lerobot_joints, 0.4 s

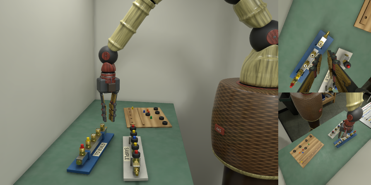R joints 21 38 30 77 1 35 -125, 627 -229 966, 0 1 -100, -97 -23 0, 20. Torso joints 410. Base. Camera 771 769 1333, -27 -93 -24, -96 27 3
{"j1.pos": 21.3, "j2.pos": 38.2, "j3.pos": 30.1, "j4.pos": 76.5, "j5.pos": 0.8, "j6.pos": 35.0, "j7.pos": -125.0, "grip.pos": 15, "t1.pos": 410.0, "forward.pos": 0.0, "left.pos": 0.0, "turn_left.pos": 0.0}

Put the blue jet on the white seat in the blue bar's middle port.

{"j1.pos": 30.0, "j2.pos": 35.6, "j3.pos": 31.7, "j4.pos": 79.8, "j5.pos": -0.1, "j6.pos": 32.9, "j7.pos": -121.4, "grip.pos": 15, "t1.pos": 409.9, "forward.pos": 0.0, "left.pos": -0.2, "turn_left.pos": 0.0}
